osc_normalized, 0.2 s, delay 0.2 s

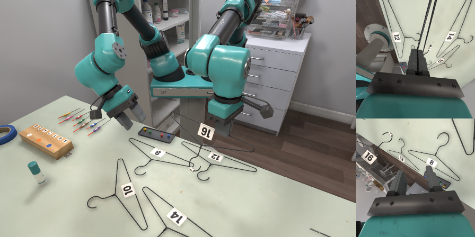R 712 -178 993, 15 55 -82, -2 -83 -56, 46. L 775 89 1015, 1 0 -100, 78 -63 1, 2. Camera 1274 3 1409, -81 -6 -58, -6 100 -2

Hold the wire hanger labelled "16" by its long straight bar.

[0.035, 0.144, -0.073, 0.159, -0.041, -0.021, 0.03, -0.065, -0.088, 0.083, 0.012, 0.006, -0.267, 1.00]
